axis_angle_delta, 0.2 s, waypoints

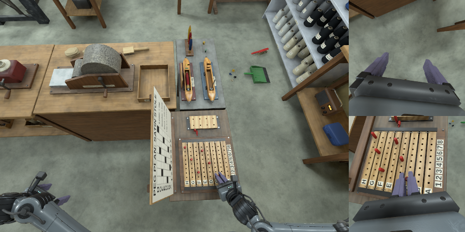R 185 -229 57, 63 8 -77, 11 -99 0, 10. L 267 504 124, 10 -5 -99, -63 -78 -3, 94. Base. Head -12 68. Camera 216 -12 888, 37 -8 -93, -21 -98 0

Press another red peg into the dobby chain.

right position: 0.0 0.0 -0.2; rotation: 0.50 0.74 -0.46 0.1; gripper: 0.0
left position: 0.0 0.0 0.0
base: 0.0 0.0 0.0
